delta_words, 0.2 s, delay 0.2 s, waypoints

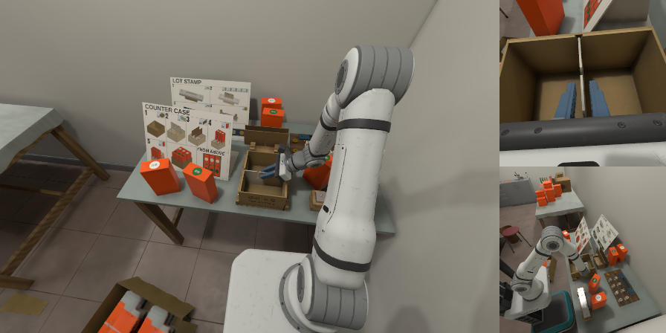R 60 656 481, -76 64 12, 15 -1 99, 18. Base. Camera 750, 0 78 62, 100 0 0

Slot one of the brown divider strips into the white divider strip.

R up 26 tipright 1 B500500500
